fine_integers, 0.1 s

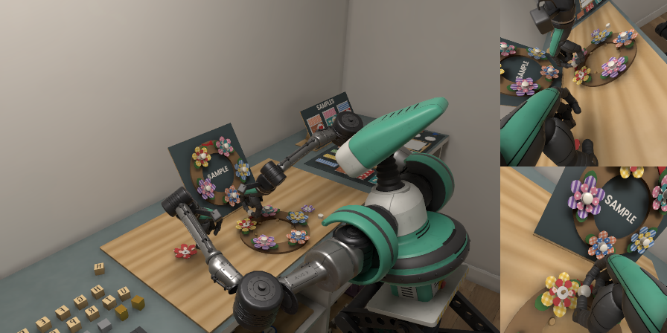R 517 129 61, -1 0 -100, 97 -24 -1, 6, tips 17 31 106, 18 61 108, 6 43 69, -10 41 61, -21 40 55. L 483 347 95, 0 -2 -100, -25 97 -2, 29, tips 16 -17 107, 16 -76 107, 7 -44 74, -9 -40 66, -21 -39 59. Base. Camera -261 983 829, 60 -66 -45, -75 -67 -2
51732,12931,6137,-24755,-19322,116,589,1734,3148,10630,1791,6130,10782,648,4344,6886,-968,4072,6073,-2134,4026,5464,48283,34699,9475,-4038,31151,-278,2860,1584,-1657,10667,1649,-7650,10742,654,-4385,7381,-949,-4005,6577,-2127,-3945,5944,0,0,0

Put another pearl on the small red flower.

51680,13841,6008,-24871,-19187,34,358,1726,3269,10545,1795,5849,10670,643,4345,6928,-978,4092,6059,-2102,4023,5452,48285,34663,9473,-4041,31155,-287,2816,1526,-1617,10653,1651,-7657,10741,656,-4388,7304,-953,-4000,6579,-2110,-3947,5953,-20,0,0
